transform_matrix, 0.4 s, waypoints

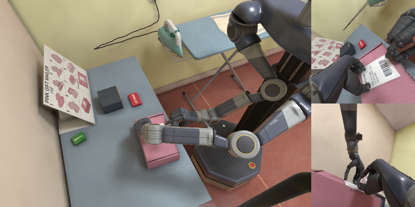R 507 -41 106, 94 -9 -34, 32 -15 93, 6, tips 16 31 125, 15 61 125, 7 44 74, -10 41 66, -21 39 60. L 617 -52 90, 6 -1 -100, 1 100 -1, 40, tips 15 -19 124, 21 -73 125, 4 -74 125, -13 -75 122, -27 -77 109. Base. Camera 724 384 954, -20 -55 -81, -92 38 -3
right matrix: 0.131 0.324 0.937 0.507 0.985 -0.147 -0.086 -0.041 0.110 0.935 -0.338 0.106; gripper: 0.006; thumb: 0.016 0.031 0.125; index: 0.015 0.061 0.125; middle: 0.007 0.044 0.074; ring: -0.010 0.041 0.066; little: -0.021 0.039 0.060
left matrix: -0.998 0.008 0.060 0.617 0.007 1.000 -0.013 -0.052 -0.061 -0.012 -0.998 0.090; gripper: 0.040; thumb: 0.015 -0.019 0.124; index: 0.021 -0.073 0.125; middle: 0.004 -0.074 0.125; ring: -0.013 -0.075 0.122; little: -0.027 -0.077 0.109
base: 0.000 0.000 0.000

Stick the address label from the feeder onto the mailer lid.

right matrix: 0.132 0.325 0.936 0.501 0.985 -0.148 -0.088 -0.041 0.110 0.934 -0.340 0.105; thumb: 0.015 0.032 0.125; index: 0.015 0.062 0.125; middle: 0.006 0.044 0.074
left matrix: -0.998 0.009 0.057 0.616 0.008 1.000 -0.015 -0.050 -0.057 -0.015 -0.998 0.080; gripper: 0.037; thumb: 0.015 -0.021 0.124; little: -0.028 -0.077 0.109
